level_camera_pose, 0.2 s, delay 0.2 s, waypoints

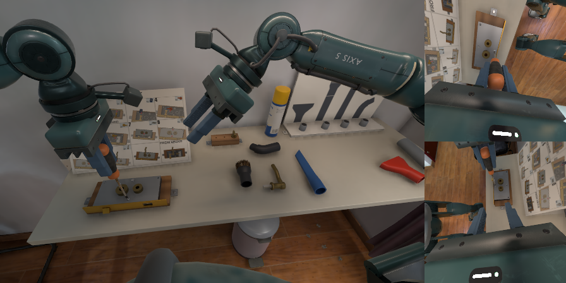R -40 218 287, -67 72 -17, -25 0 97, 43. L -210 272 242, 0 100 -1, 13 0 -99, 25. Base. Head -14 41. Camera 442, 0 66 75, 100 0 0
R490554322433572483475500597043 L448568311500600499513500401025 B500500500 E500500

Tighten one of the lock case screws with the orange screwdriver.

R490555322433573483475500597043 L448568311500600500588500453000 E502500
